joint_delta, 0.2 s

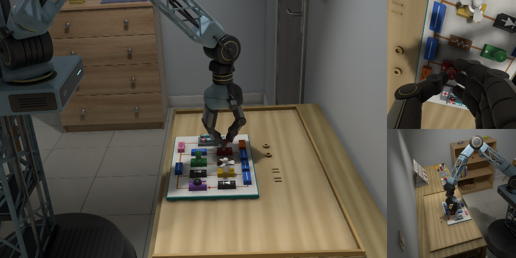R joints 48 49 46 110 -51 44 -163, 664 -147 86, 0 0 -100, -98 -19 0, 10, tips 0 -17 177, 30 13 178, 0 16 179, -30 13 179. Torso joints 488. Base. Camera 578 -1379 708, -1 90 -43, 100 -2 -6

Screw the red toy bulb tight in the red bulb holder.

R489495484500512490557499t500500500i500495500m500499499r500494499 B500500500
